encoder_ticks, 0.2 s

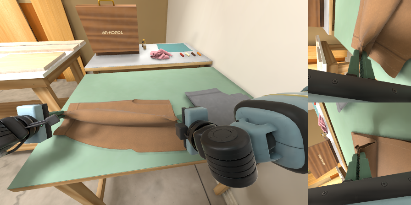R joints 136 41 -104 144 -148 94 14, 497 -142 88, 86 2 -51, -51 -2 -86, 3. L joints 83 63 -48 123 -150 61 -37, 615 296 59, 86 -9 -50, -49 6 -87, 5. Torso joints 271. Base. Head -9 39. Camera 239 -13 382, 77 -12 -63, -15 -99 0
3599,2511,870,3686,366,3119,2211,3,2993,2760,1500,3452,347,2743,1631,5,271,0,0,2048,1950,2492

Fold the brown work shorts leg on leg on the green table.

3565,2505,864,3676,382,3116,2219,0,2999,2743,1490,3444,363,2791,1634,2,276,0,0,2048,1951,2493
